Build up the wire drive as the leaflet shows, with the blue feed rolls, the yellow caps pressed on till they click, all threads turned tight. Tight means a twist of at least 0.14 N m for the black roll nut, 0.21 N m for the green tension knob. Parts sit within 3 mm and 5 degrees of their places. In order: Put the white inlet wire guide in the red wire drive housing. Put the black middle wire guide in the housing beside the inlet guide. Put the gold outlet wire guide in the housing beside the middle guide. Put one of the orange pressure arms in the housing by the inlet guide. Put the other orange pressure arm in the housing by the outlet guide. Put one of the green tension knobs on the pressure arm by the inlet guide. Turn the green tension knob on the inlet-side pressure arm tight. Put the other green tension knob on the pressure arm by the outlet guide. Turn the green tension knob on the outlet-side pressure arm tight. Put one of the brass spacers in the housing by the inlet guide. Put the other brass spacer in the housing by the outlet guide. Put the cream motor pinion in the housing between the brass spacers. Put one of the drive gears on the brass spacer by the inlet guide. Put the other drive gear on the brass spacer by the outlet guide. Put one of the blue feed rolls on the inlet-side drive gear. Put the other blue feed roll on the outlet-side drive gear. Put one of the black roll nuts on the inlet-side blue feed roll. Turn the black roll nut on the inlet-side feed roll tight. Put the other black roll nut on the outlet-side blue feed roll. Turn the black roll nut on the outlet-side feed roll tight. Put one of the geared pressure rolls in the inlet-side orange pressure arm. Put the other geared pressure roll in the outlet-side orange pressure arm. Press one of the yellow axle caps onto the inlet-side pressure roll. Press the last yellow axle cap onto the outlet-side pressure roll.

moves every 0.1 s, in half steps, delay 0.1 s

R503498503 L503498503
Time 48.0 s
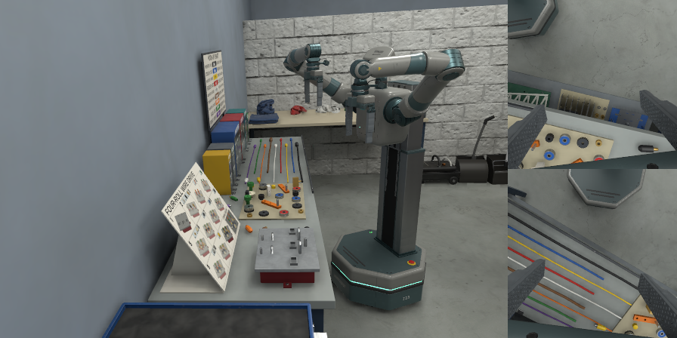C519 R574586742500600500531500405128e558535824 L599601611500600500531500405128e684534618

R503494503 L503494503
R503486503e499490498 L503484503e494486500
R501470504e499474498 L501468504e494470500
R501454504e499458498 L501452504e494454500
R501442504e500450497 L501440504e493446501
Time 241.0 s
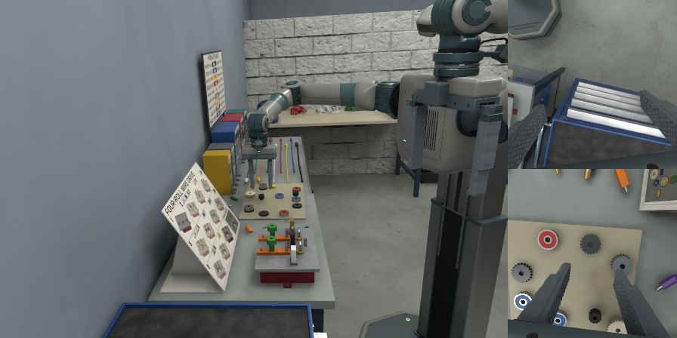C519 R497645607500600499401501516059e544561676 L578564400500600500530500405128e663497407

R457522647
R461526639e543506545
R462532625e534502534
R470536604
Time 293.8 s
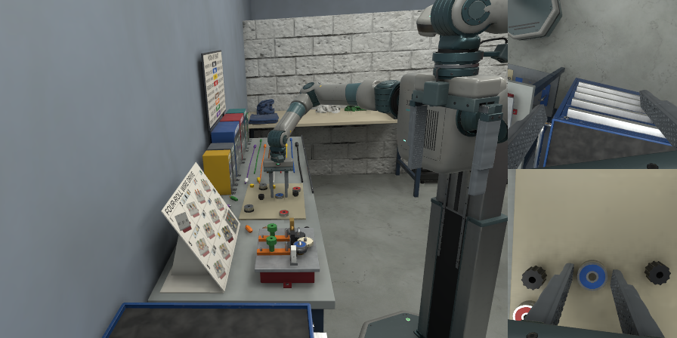C519 R519670636500600500400500507050e567566697 L578564401500600500530500405128e663496407

R503498500500500500462
hold
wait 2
R501476502
R500448500
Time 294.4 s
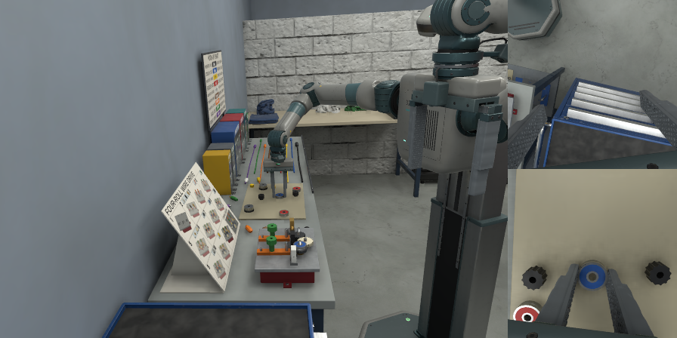C519 R519670636500600500400500507038e567566697 L578564401500600500530500405128e663496407

R500410497
R502384487
R505382454e488470495
R508398414e453472469
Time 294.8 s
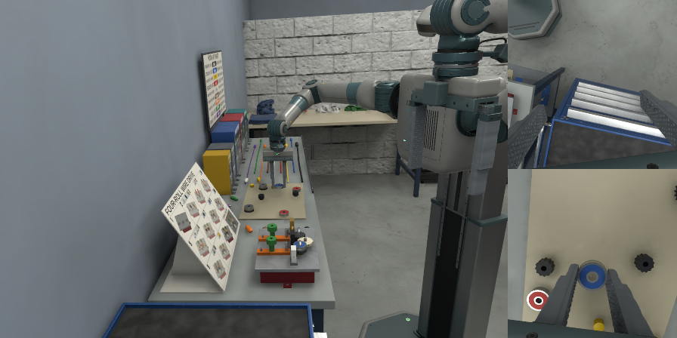C519 R519653634500600500400500507038e570562699 L578563401500600500530500405128e663496407

R510430376e417476442
R512456353e397484419
R513472342e389488403
R513478339e388490390
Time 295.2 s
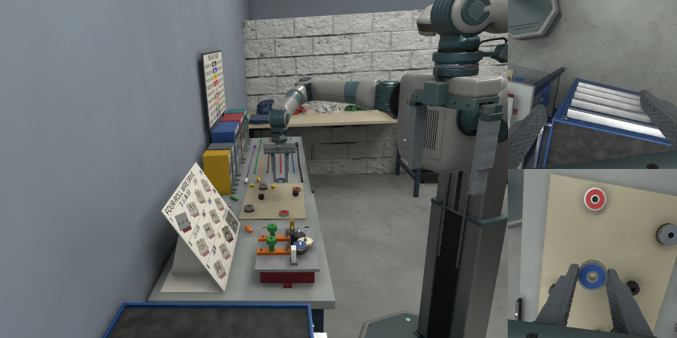C519 R520644611500600501400500507038e554559687 L578564401500600500530500405128e663496407

R514478341e393490381
R514478341e399492373
R514478341e406492362
R513480339e414490353
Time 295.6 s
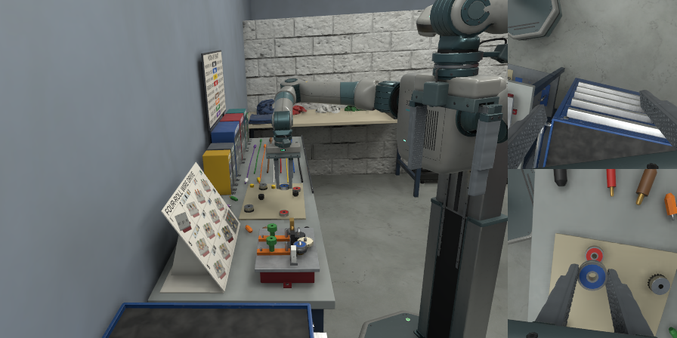C519 R522640584500600501400500507038e537557666 L578564401500600500530500405128e663497407

R513480339
R514480341
R513478342
R514478344e457490345
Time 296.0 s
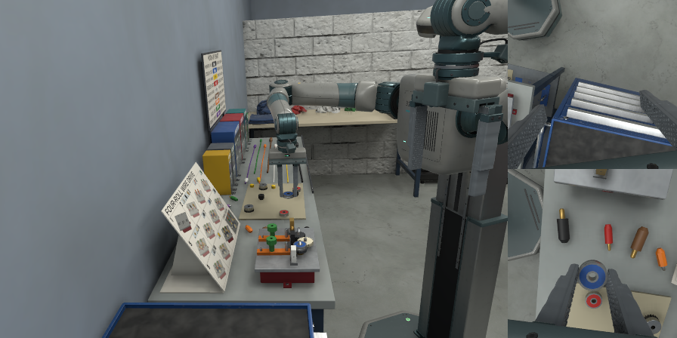C519 R524637556500600501400500507038e525556640 L578564400500600500530500405128e663497407

R514480344
R513480342
R513482349
R511488362
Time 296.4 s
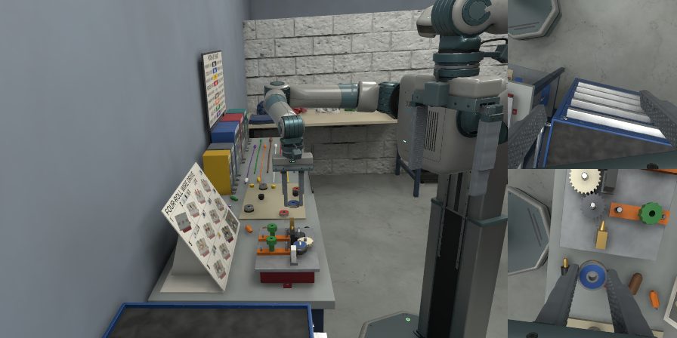C519 R526634529501600501400500507038e520554613 L578564400500600500530500405128e663497407

R510508392
R507530425
R505540459
R503536485
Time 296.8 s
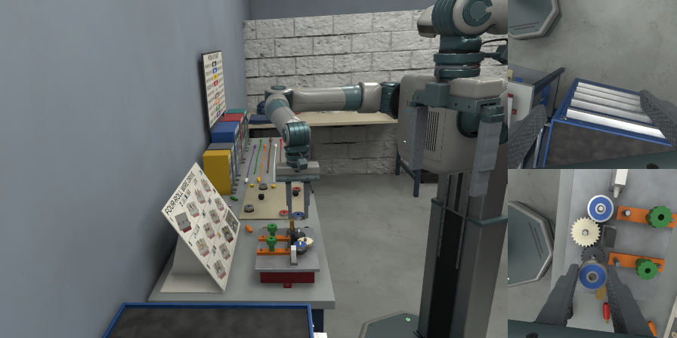C519 R527638513500600501400500507038e520557597 L578564400500600500530500405128e663497407

R500522497
hold
hold
hold
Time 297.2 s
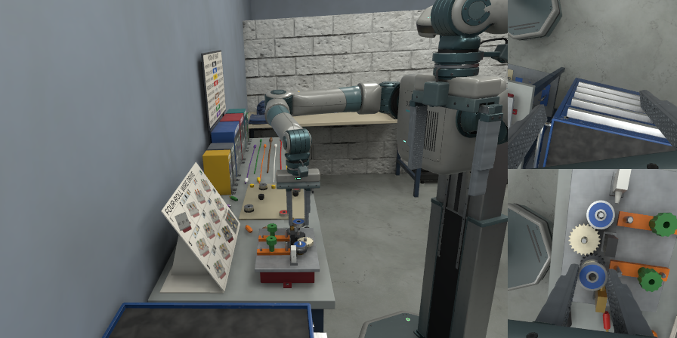C519 R527641513500600500400500507038e520559597 L578564400500600500530500405128e663497407

hold
hold
R500498506
R501498507
hold
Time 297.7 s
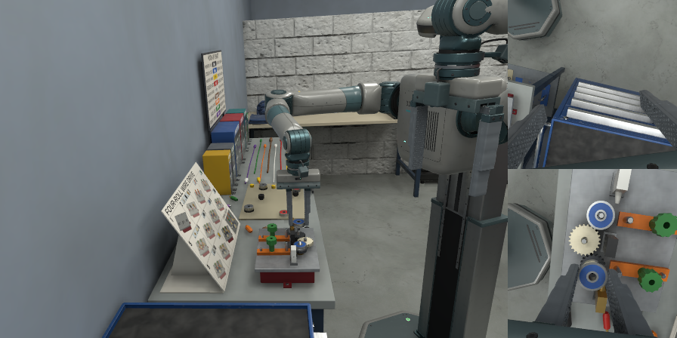C519 R527641513500600500400500507038e520559597 L578564400500600500530500405128e663497407

hold
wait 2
R503502503
R503506503
R503510503
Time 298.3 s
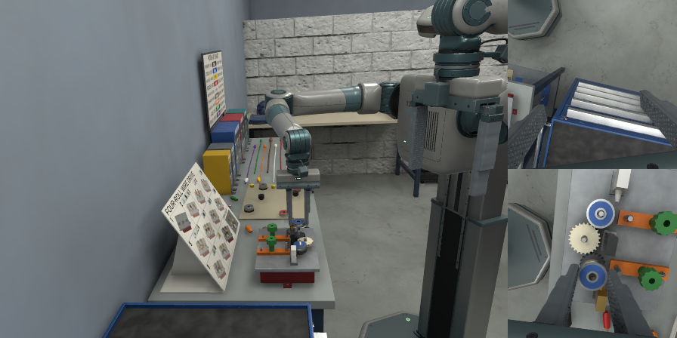C519 R527641513500600500400500507038e520560597 L578564400500600500530500405128e663497407

R501512502
R500512503
R501512502
R503512503
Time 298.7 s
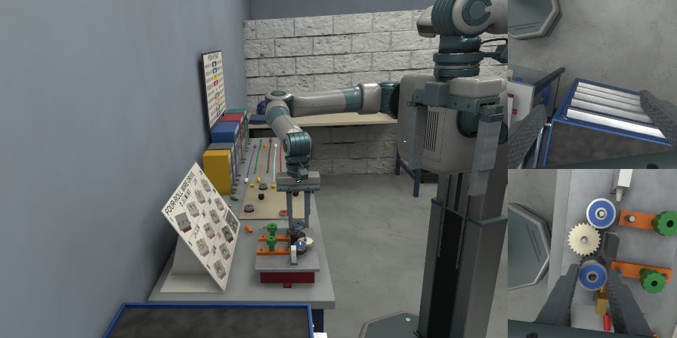C519 R527644513500600500400500507038e520561597 L578564400500600500530500405128e663497407

R503512503
R503512503e500502494
R501512502
R501512502
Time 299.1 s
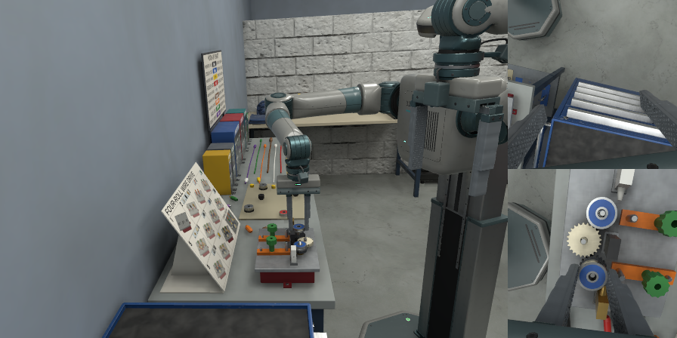C519 R527646513500600500400500507038e520562596 L578564400500600500530500405128e663497407

R501512504
R501512504
R501512504
hold
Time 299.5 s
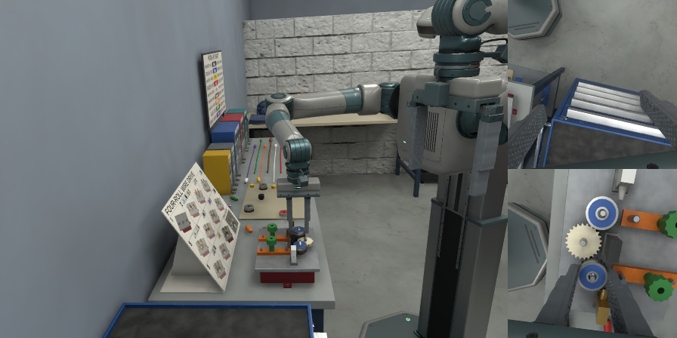C519 R527649513500600500400500507038e520563596 L578564400500600500530500405128e663497407

hold
hold
hold
R503500503500500500510
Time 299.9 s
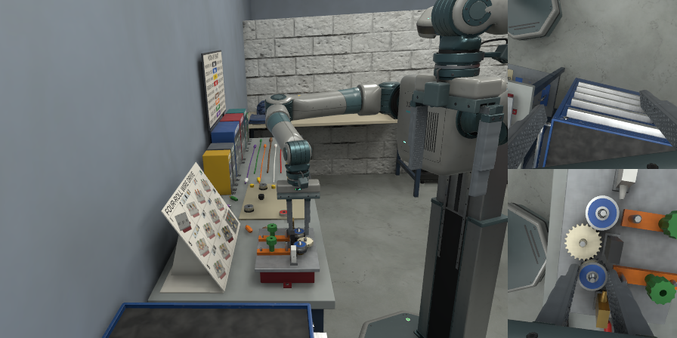C519 R527649513500600500400500507038e520564596 L578564400500600500530500405128e663497407

R503500503500500500506
hold
hold
hold
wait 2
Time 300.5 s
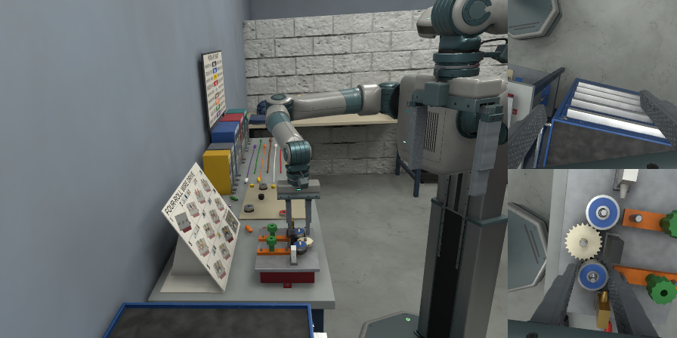C519 R527650513500600500400500507044e520564596 L578564400500600500530500405128e663497407

R500476503
R501452504
R502420514500498500500
R504406533500494500500
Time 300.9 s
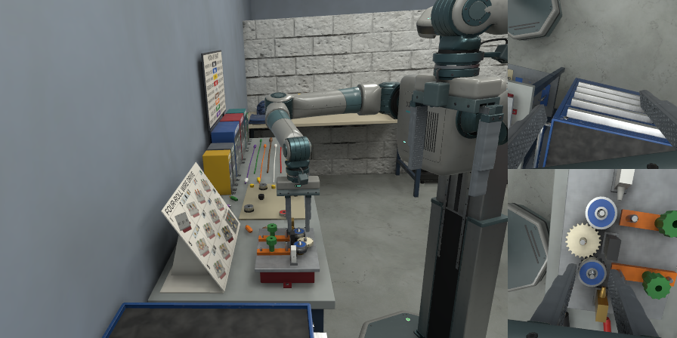C519 R527643514500600500400500507044e520560597 L578564400500600500530500405128e663497407

R507426573500474500500
R511464614500454500500
R513498644500444500500
R513514654502442499500e510506641
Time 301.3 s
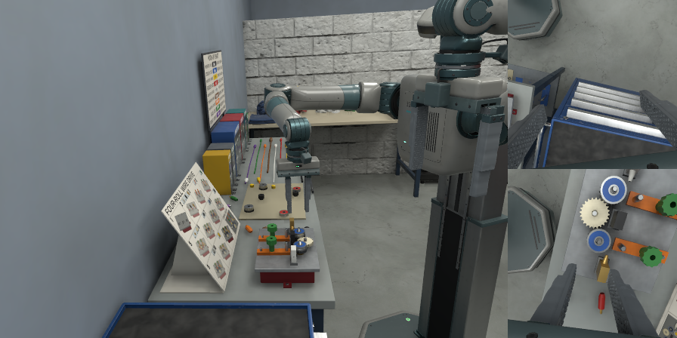C519 R528635529499600499401499486044e520555614 L578564400500600500530500405128e663497407

R515520656502442499500e520506646
R516522654502440499494e529506641
R516520654502438499500
R516518654502436499500
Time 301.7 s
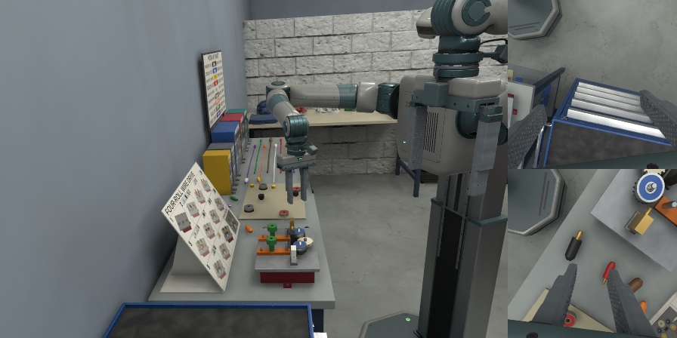C519 R530638555499600499412499453038e524556639 L578564400500600500530500405128e663497407

R515522656502436499500
R515522656502436499500
R513522654502436499500e581510641
R515520653502436499500e591506638
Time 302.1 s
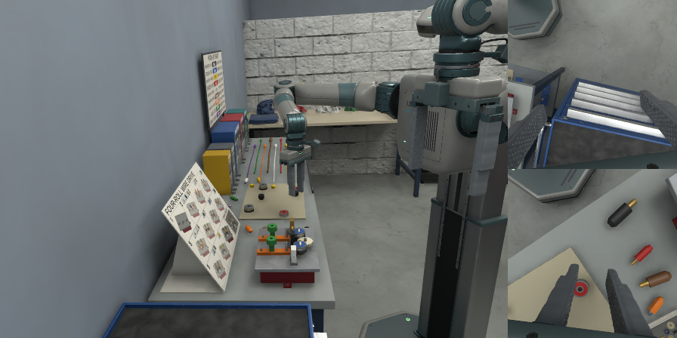C519 R532642581500600499436500423038e536558665 L578564400500600500530500405128e663497407

R515520653501436502500e603504633
R515520653501436502500
R516522652501436502500
R515524650502440499500
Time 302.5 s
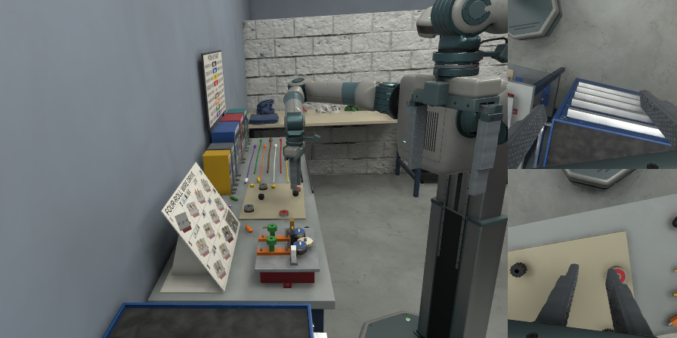C519 R534646607499600499469499405038e556560688 L578564401500600500530500405128e663497407

R514528640502452499500
R511534627503466500500
R510536604
R508536583503492500500
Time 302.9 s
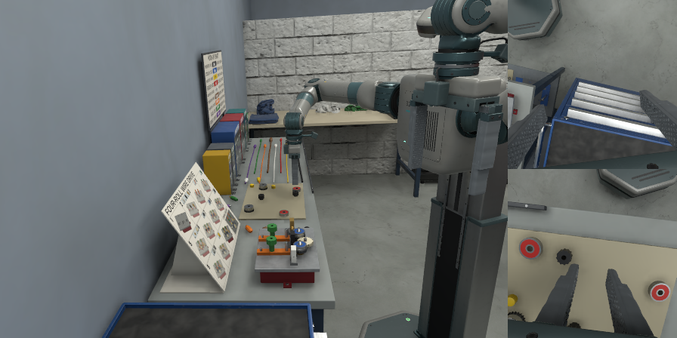C519 R536651629500600499491499400038e576562702 L578564401500600500530500405128e663497407

R507530557
R505522540
hold
hold
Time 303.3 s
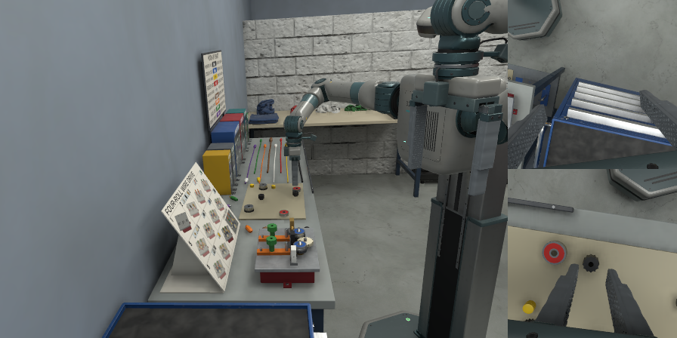C519 R537656638500600500492500400038e582563705 L578564401500600500530500405128e663497407

hold
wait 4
R503498497
hold
hold
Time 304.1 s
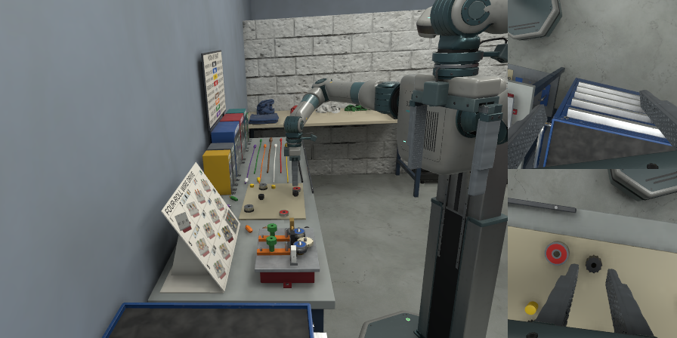C519 R537656638500600500492500400038e582563705 L578564401500600500530500405128e663497407

hold
R503518500
R503536500
R503552500
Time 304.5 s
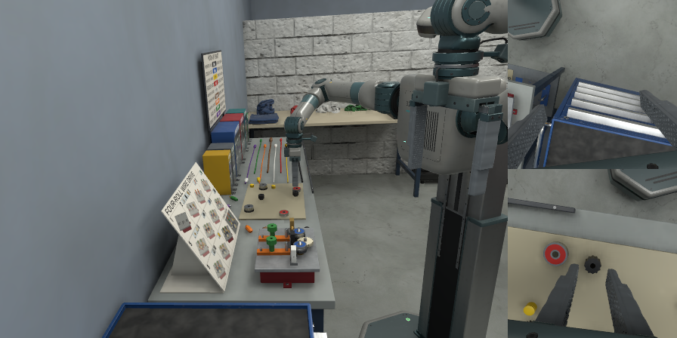C519 R537658637500600500492500400038e581564705 L578564401500600500530500405128e663497407

R502556499
R501548502
R503536500498500501500
R503518500
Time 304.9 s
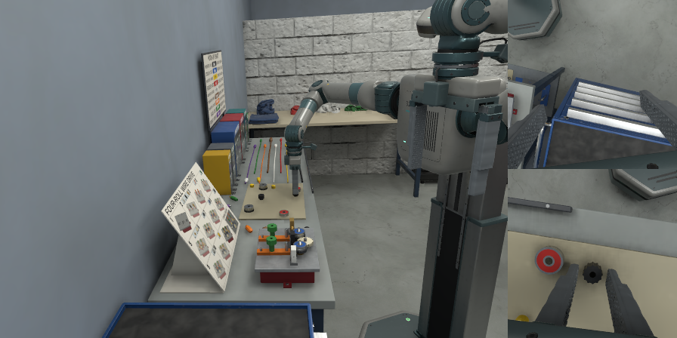C519 R537667637500600500492500400038e578565703 L578564401500600500530500405128e663497407

R503508500
hold
hold
hold
R500498500500500500462
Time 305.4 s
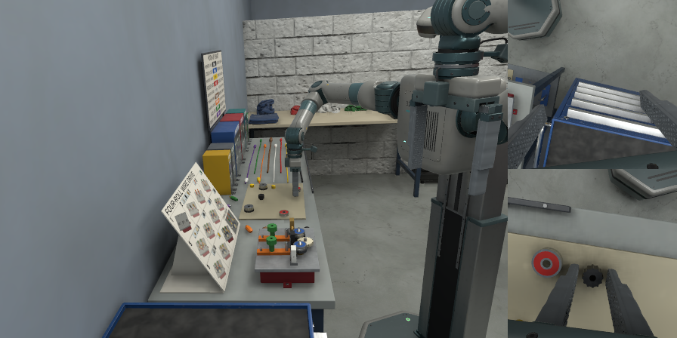C519 R537668637500600500492500400038e578566703 L578564401500600500530500405128e663497407

hold
hold
R503498500
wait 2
R503476500
R503452500
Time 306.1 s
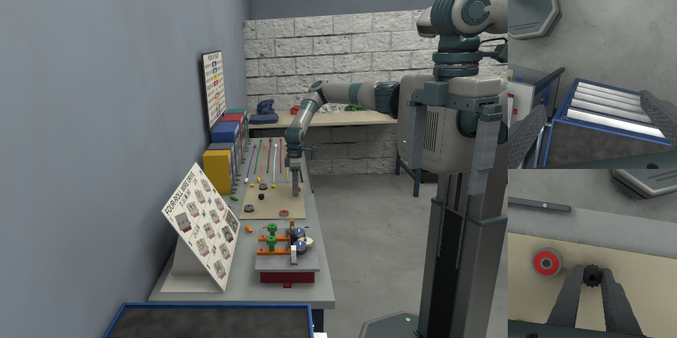C519 R537668637500600500492500400025e578565704 L578564401500600500530500405128e663497407

R502414499
R502392490
R497386460500494500500
R496398422502488499500e439478468 Le496500501
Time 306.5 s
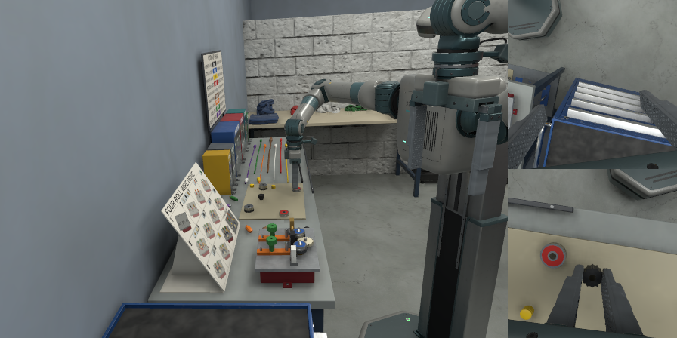C519 R537654636499600500492500400025e582563705 L578564401500600500530500405128e663497407

R492428383502478499500e391476440
R488456360502468499500e362472412
R489476349500462500500
R491482345500460500500
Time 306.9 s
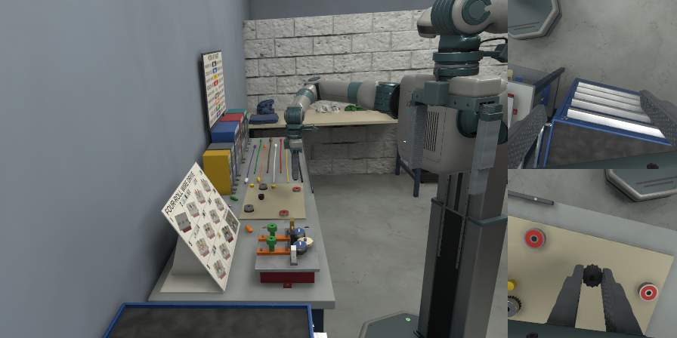C519 R535643617500600501506501400025e561559693 L578564401500600500530500405128e663497407

R494482345497460500500
R494482345499460498500
R491482345497458500500e390478355
R488484344497458500500
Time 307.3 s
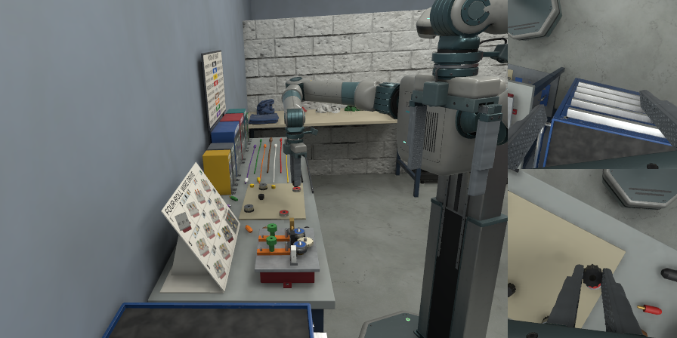C519 R534640591500600501529501404025e540556670 L578564401500600500530500405128e663497407

R488484344498458501500
R490484346498460501500
R491482345498460501500
R491482347497460500500e453486346
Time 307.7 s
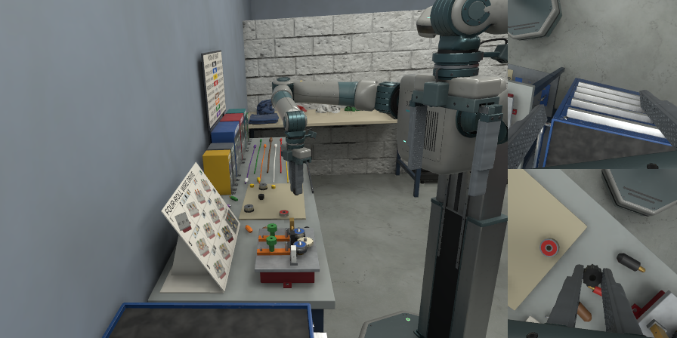C519 R531637564500600501552501415025e526554644 L578564400500600500530500405128e663497407

R492482346497460500500e463486345
R490482346498460501500
R490482346498460501500
R488484347498458501500
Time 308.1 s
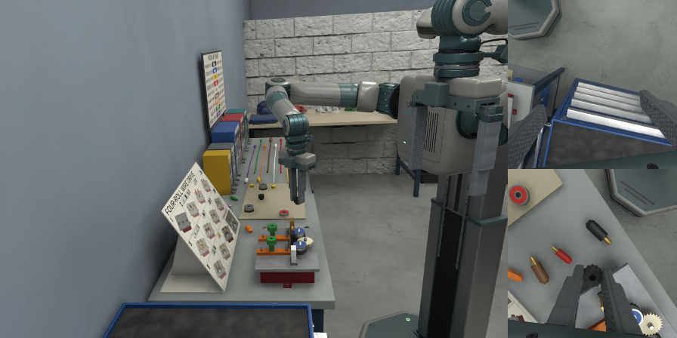C519 R529634537500600501571500429025e520551617 L578564400500600500530500405128e663497407

R488482347498458501500
R488484350498460501500
R491486357498464501500
R492494370497470503500
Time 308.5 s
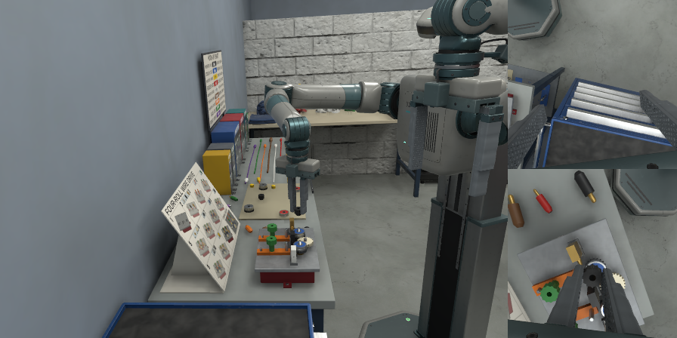C519 R527632511501600501586500448025e521552591 L578564400500600500530500405128e663497407

R494514400497480503500
R494532431
R494540465498496501500
R497536487e506518479
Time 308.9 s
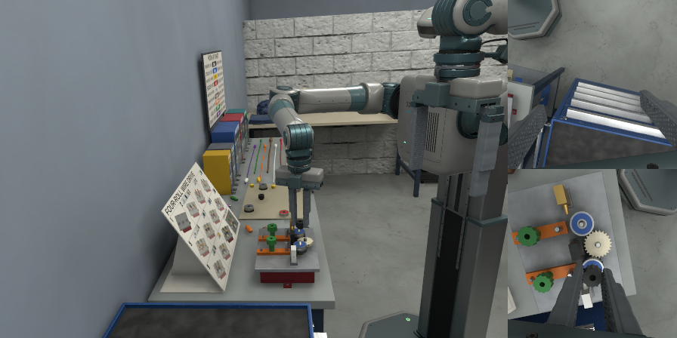C519 R526635494500600501591500458025e524556578 L578564400500600500530500405128e663497407

R499522498e504508489
Re502504496 Le493500498
hold
hold
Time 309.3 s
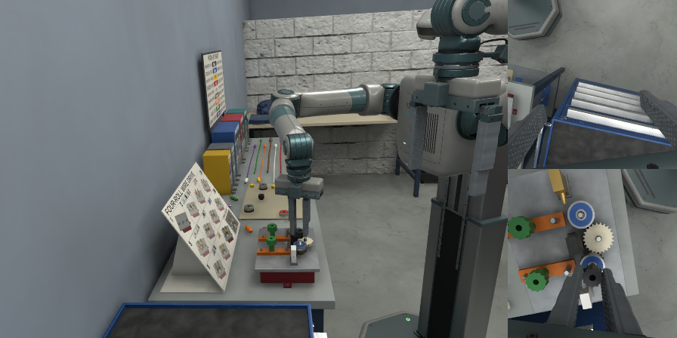C519 R526639493500600500591500459025e524557577 L578564400500600500530500405128e663497407

hold
hold
hold
hold
R502498506
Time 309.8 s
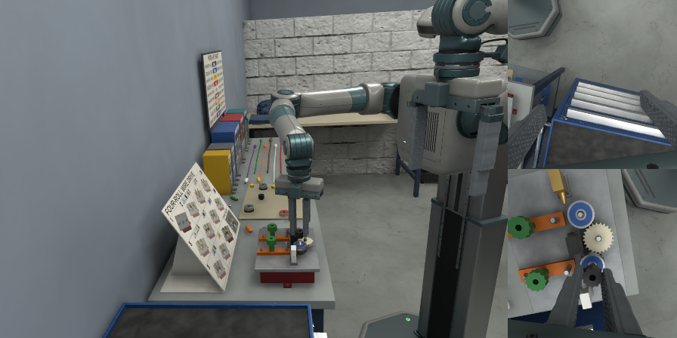C519 R526639493500600500591500459025e524557577 L578564400500600500530500405128e663497407

hold
hold
R501498504
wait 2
R500500503
R500504503
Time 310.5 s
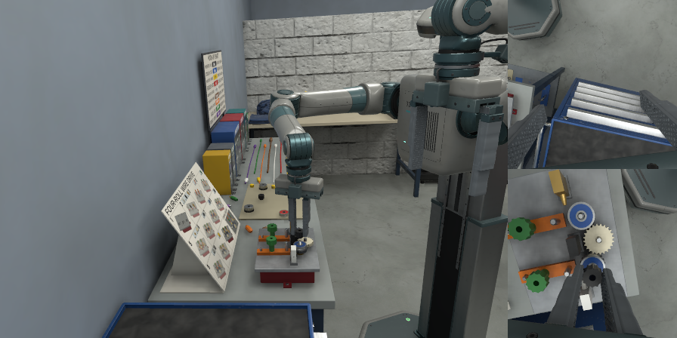C519 R525639493500600501591500459025e524557577 L578564400500600500530500405128e663497407

R500508503
R501512502
R501514502
R501514502
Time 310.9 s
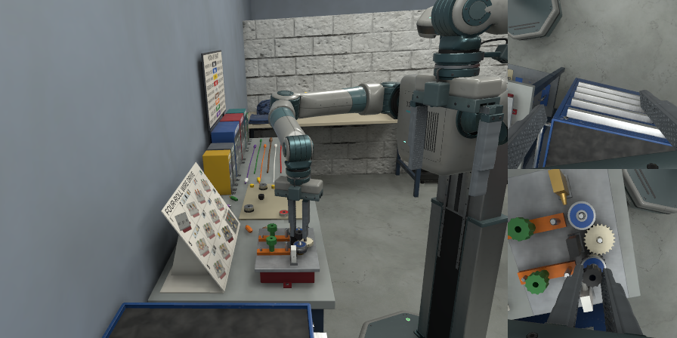C519 R525641493500600501591500459025e524558577 L578564400500600500530500405128e663497407

R501512502
R503512503
R501510504
hold
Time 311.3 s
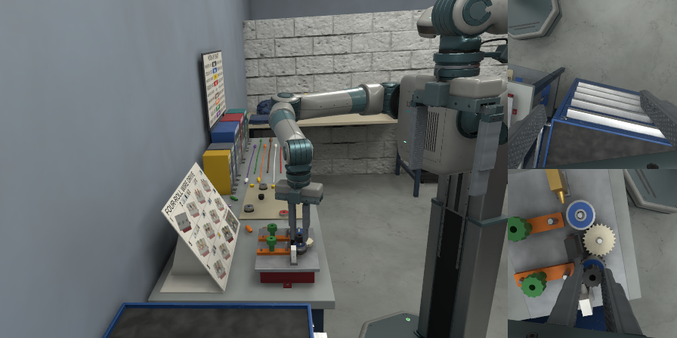C519 R525643493500600500591500459025e524560577 L578564400500600500530500405128e663497407

hold
hold
R501498504498544501500
R501498504500588500500
R501498504500620500500
